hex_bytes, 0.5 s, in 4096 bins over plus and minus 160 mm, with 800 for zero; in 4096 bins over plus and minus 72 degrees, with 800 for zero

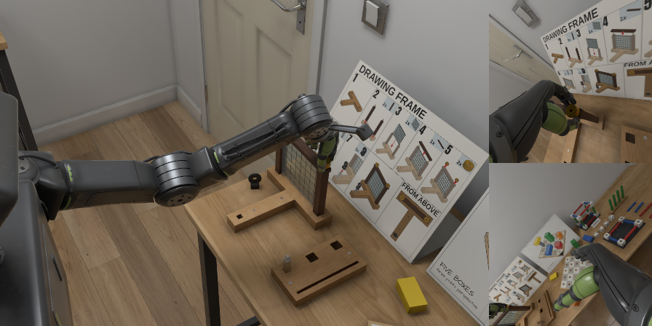R 168 703 341, 17 37 91, 92 27 -28, 96, tips 15 -12 123, 21 106 124, 4 106 125, -13 107 122, -28 104 102. L 170 855 938, 1 100 -1, -35 -1 -94, 27, tips 15 -26 124, 24 -67 125, 6 -68 125, -10 -40 64, -21 -39 58. Base. Camera 1052, -1 68 74, 100 1 0

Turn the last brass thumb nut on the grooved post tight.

8007FF7FE8008008000008008008008008008008008008008008008008008008007F78017FE8037F98C4EC781072B7C07EB86A7E580185D7DD8028027D88098017E6800800800
